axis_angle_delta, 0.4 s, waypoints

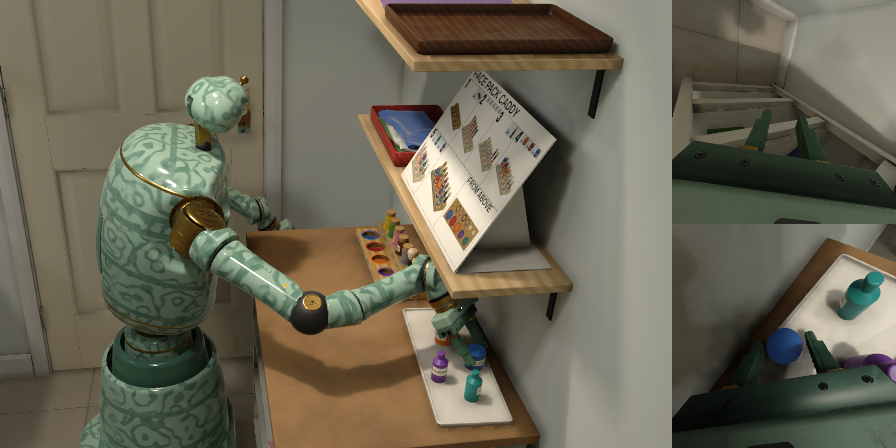R 729 -441 822, 48 -42 -77, -68 -74 -2, 58. L 410 333 622, 56 0 -83, 83 0 56, 35. Base. Camera 154 -1751 1896, 16 86 -48, 99 -16 4

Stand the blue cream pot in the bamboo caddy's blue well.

right position: 0.0 0.0 0.0; rotation: 0.03 -0.94 0.34 0.1; gripper: 3.6
left position: 0.0 0.0 0.0
base: 0.0 0.0 0.0
